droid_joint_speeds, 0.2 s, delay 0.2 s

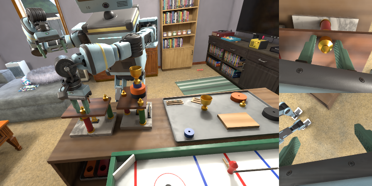R joints 99 61 -36 128 110 -111 8, 361 -266 1140, 12 23 -97, 88 -47 0, 110. L joints 112 0 -90 43 89 -89 -135, 631 34 950, 0 0 -100, 3 -100 0, 37. Torso joints 438. Base. Camera 1020 423 1301, -82 -25 -52, -23 97 -10

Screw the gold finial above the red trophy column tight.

[0.00, 0.00, 0.00, 0.00, 0.00, 0.00, 0.00, 0.00, -0.04, 0.00, 0.10, 0.02, -0.11, -0.04, 1.98, 0.66, 0.000, 0.000, 0.000, 0.00]
